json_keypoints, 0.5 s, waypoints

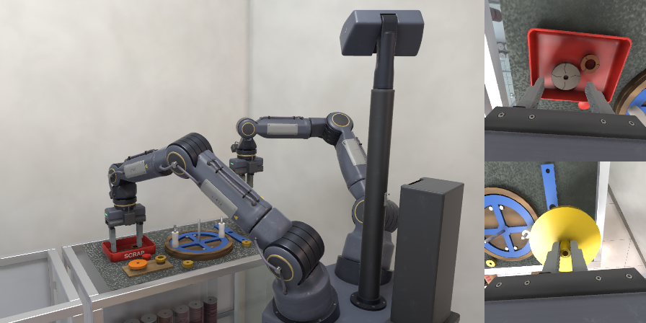R 478 -76 161, 0 0 -100, -23 -97 0, 16. L 615 307 37, 0 0 -100, -23 -97 0, 68. Base. Camera -463 923 516, 68 -71 -18, -72 -70 1
{"right": {"points": [478.5, -75.5, 280.7, 482.5, -58.0, 160.7, 474.3, -93.5, 160.8]}, "left": {"points": [615.6, 307.0, 156.8, 605.0, 264.0, 36.9, 625.0, 349.7, 36.7]}, "base": [0.0, 0.0, 0.000]}

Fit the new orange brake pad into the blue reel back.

{"right": {"points": [477.9, -75.4, 281.6, 480.0, -66.1, 161.6, 475.5, -85.8, 161.7]}, "left": {"points": [509.2, 336.8, 187.6, 498.8, 291.5, 67.9, 519.3, 381.0, 67.4]}, "base": [0.0, -0.2, 0.000]}
